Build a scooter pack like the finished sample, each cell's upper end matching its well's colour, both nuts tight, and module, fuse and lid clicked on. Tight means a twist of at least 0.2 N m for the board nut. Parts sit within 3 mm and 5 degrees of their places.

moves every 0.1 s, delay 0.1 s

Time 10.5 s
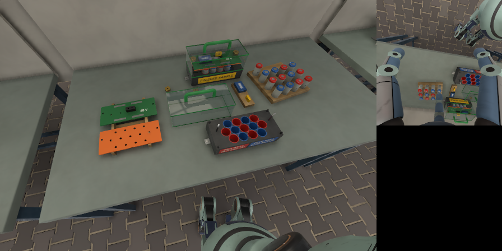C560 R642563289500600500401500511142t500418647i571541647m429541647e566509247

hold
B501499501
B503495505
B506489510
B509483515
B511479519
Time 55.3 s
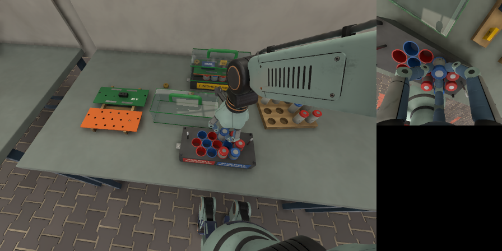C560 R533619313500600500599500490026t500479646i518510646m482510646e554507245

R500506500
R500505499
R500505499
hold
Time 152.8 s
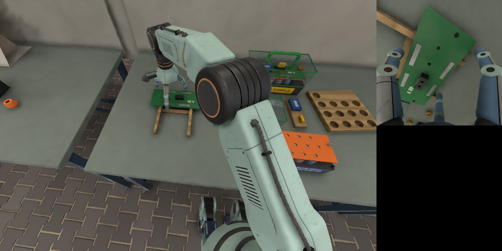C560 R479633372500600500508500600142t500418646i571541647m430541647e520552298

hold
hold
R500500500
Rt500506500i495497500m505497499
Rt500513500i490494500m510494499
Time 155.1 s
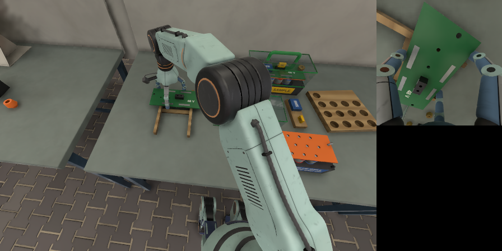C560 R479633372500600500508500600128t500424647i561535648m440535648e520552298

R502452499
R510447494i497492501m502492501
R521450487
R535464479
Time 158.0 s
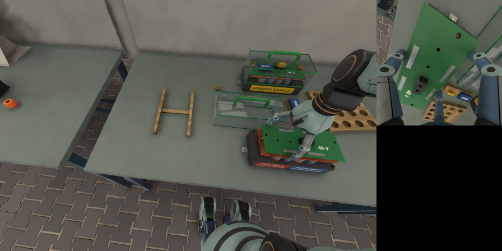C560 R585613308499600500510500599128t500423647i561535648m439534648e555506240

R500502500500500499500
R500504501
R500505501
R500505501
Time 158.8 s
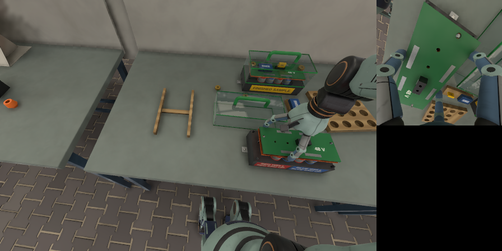C560 R585617309500600500510500599128t500423647i561535648m439534648e556507242

R500505500
R500504500
R500502500
hold
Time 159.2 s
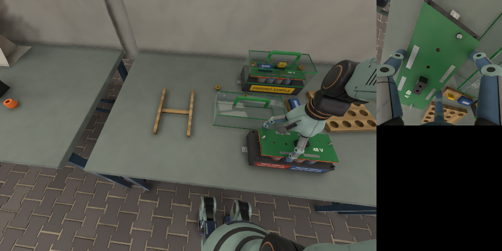C560 R585619309501600500510500600128t500423647i561535648m439534648e556507243

hold
R500501500500500500500t500508502i499495501m501496501
R500500500t500501500i500499500m500499500
Rt500498500i501501500m499501500
Rt500496500i503502500m497502500
Rt500494500i507504500m493504500
R500499500t500496500i508504499m492504499
R500495500t500499500
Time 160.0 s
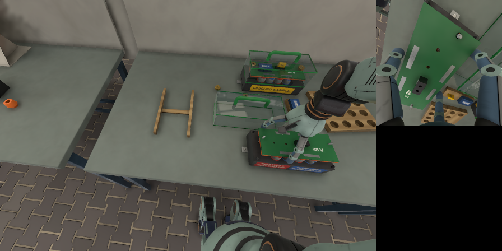C560 R585619309501600500510500600142t500417646i567539648m433539648e556507243

R500490500t500501500
R500488500t500502500m499501499
R500489500t500501500m499501499
R500493500
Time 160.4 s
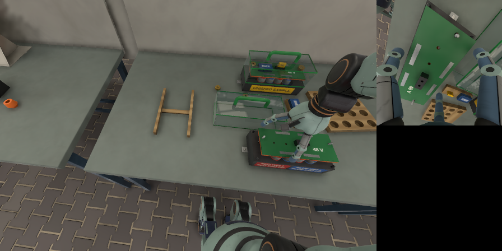C560 R585615309501600500510500600142t500418646i570540647m430540647e555506241

Ri501501500
hold
hold
R499491504t500513500i490494500m511494500
R495482509
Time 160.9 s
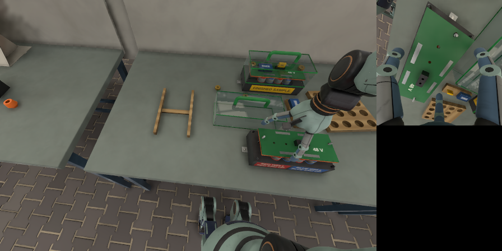C560 R585614309501600500510500600142t500418646i571541647m429541646e555506240

R488482520500497500500t500511500i492495499m510494500
R481485533500494500500t500507500i492495499m509494500
R476491544500492501500t500505500i491495500m510494500
R473496550500491501500t500505500i490495500m510494500
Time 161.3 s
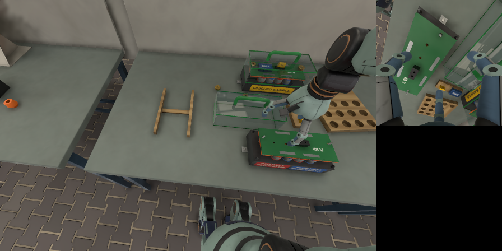C560 R580606317501600500505500600118t500433647i559534647m443533647e556507243

R471500551500491501500t500506500i490494500m510495500
R470501551501491500500t500507500i490494500m510494500
R470500552501491500500t500508500i490494500m510494500
R471500551501491501500t500508500i490494500m510494500
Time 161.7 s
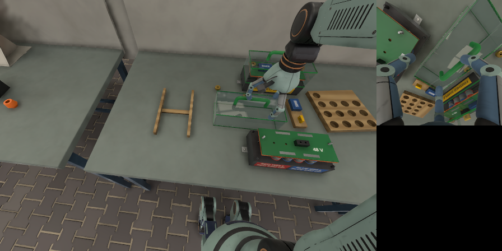C560 R567605339501600499492501600094t500441647i546527647m455526647e558512259

R472501551501491501500t500508500i490494500m511494500
R472501551501490501500t500508500i490494500m511494500
R471501552501490501500t500511500i489494500m510495500
R471502552500491500500t500512500i495497500m505497500
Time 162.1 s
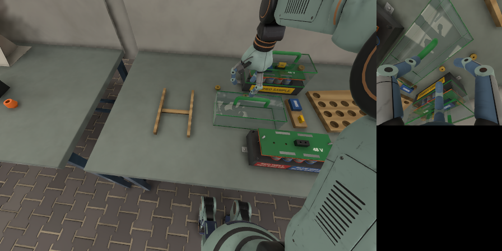C560 R555605361500600500478500598068t500451647i534520647m468518647e555522277

R471506551500491500500t500512500i495497500m503498500
R472512548501491501500t500509500i499499500
R478527539501492501500t500503499i493496498m506497498
R485542529501494500500t500505500i498499500m501500500
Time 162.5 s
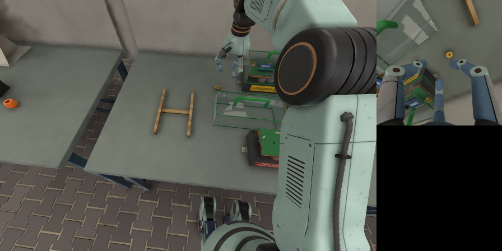C560 R542608383500600499464501593049t500465647i528516647m474515647e550540297

R492547517t500504499i496498499m503498499
R497544506501499500500t500503500i501501500m498501500
R500535500m498501500
R501525500
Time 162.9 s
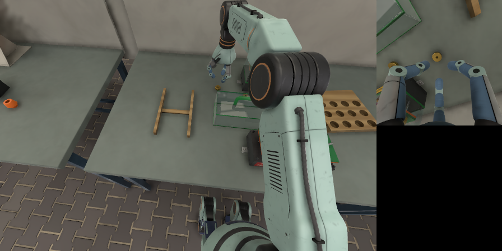C560 R537626391500600499459501591041t500470646i524514646m476514646e547553306

R500513500
R500504500
hold
hold
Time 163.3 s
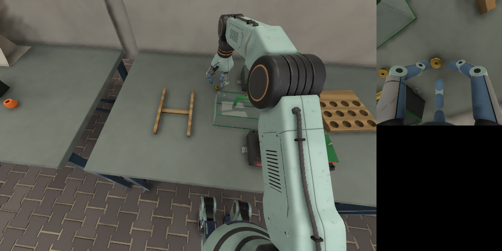C560 R537633391500600500459500591043t500470646i525515646m474515646e547555306

R500506494t500505500i497498500m503498500
R499512488
R499512491t500505500i497498500m503498500
R500509497t500505500i497498500m503498500
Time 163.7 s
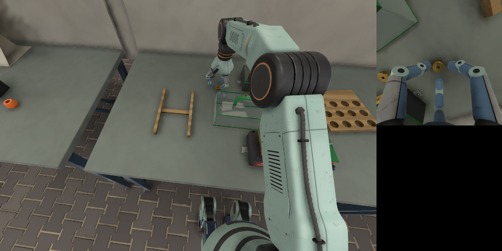C560 R537636388500600500459500591038t500474646i524514646m476514646e547552305

R500506500t500504500i497498500m503498500
Rt500505500i497498500m503498500
Rt500505500i497498500m503498500
Rt500505500i497498500m503498500
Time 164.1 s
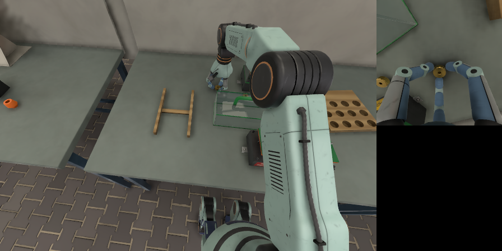C560 R537638388500600500459500591029t500479646i520512646m480512646e547552305

Rt500505500i497498500m504498500
Rt500499500i496498500m499500500
Rt500499500i499500500
Rt500506497i494497497m508495497
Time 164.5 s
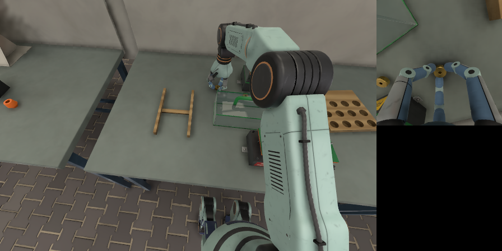C560 R537638388500600500459500591023t500483647i517510647m481511647e547552305

Rt500512495i489493494m514492494
R500498500t500510496i490494495
R500488500t500510496i488493494m513492494
R500476500m513492493
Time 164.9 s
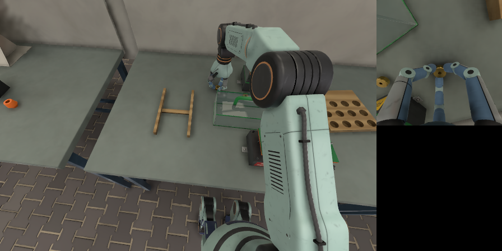C560 R537638388500600500459500591020t500484646i516509646m482510646e547552305

R500462500
R501451499500499500500t500510495i489494494
R508446492500494500500t500511495i488494494m514492493
R516447484500487500500t500512494i486493493m516491492
